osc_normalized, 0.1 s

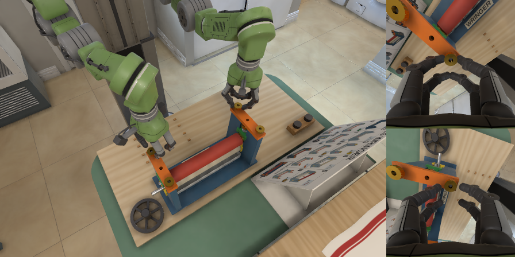R 520 -119 241, 0 0 -100, -96 -28 0, 33, tips 18 -25 147, 18 25 147, -18 24 146, -18 -24 146. L 510 176 232, 0 0 -100, -72 -69 0, 19, tips 18 17 146, 18 -18 146, -18 -7 142, -18 5 141. Base. Camera 851 -181 800, -48 26 -83, 51 86 -3

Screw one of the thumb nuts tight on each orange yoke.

[-0.018, -0.015, -0.009, 0.002, -0.001, 0.339, 0.47, 0.000, 0.000, 0.000, 0.000, 0.000, 0.000, 0.000, 0.000, 0.000, 0.000, 0.000, 0.000, 0.003, 0.003, 0.002, 0.000, 0.000, 0.000, 0.94, 0.000, 0.014, 0.005, 0.000, -0.024, 0.015, 0.000, -0.023, 0.011, 0.000, 0.019, 0.012, 0.000, 0.000, 0.000]
